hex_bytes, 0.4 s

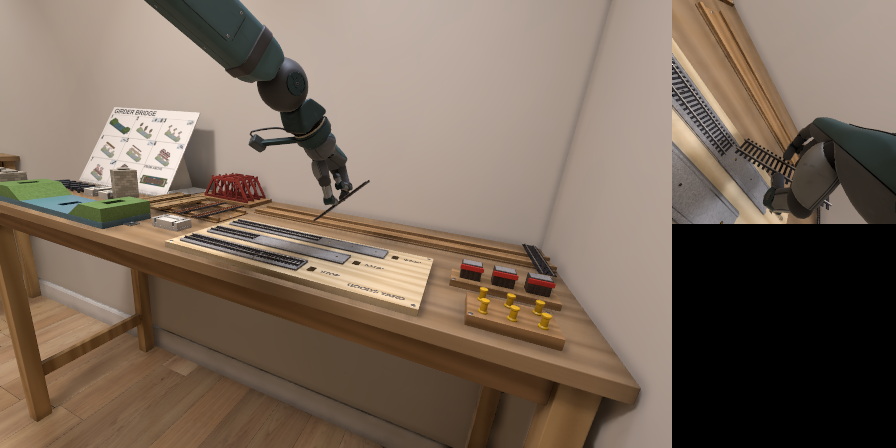R 20 126 586, 36 93 -12, 40 -3 92, 14, tips 18 26 107, 17 66 108, 6 45 65. Base. Camera 226, 2 27 96, 100 -8 0

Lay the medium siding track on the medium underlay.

7FD8368AA7EC7D87D6FFF800800800800800800800800800800800800
